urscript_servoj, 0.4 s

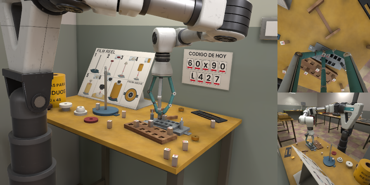R joints 80 43 -92 101 -101 83 -33, 479 -134 854, 0 -2 -100, 3 -100 2, 15, tips 0 -13 199, 12 6 199, -13 7 200. Torso joints 378. Base. Camera -329 -737 1162, 73 65 -23, 67 -74 3
servoj([1.3917, 0.7556, -1.6091, 1.7639, -1.7652, 1.4432, -0.5766])
rq_move(233)
set_thumb([0.000, -0.013, 0.199])
set_index([0.012, 0.006, 0.199])
set_middle([-0.013, 0.007, 0.200])
set_torso([0.378])
set_base([0.000, 0.000, 0.0000])

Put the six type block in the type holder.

servoj([1.3792, 0.7505, -1.6152, 1.7555, -1.7772, 1.4329, -0.5754])
rq_move(255)
set_thumb([0.000, -0.012, 0.198])
set_index([0.008, 0.004, 0.198])
set_middle([-0.009, 0.005, 0.198])
set_base([0.000, 0.000, -0.0002])
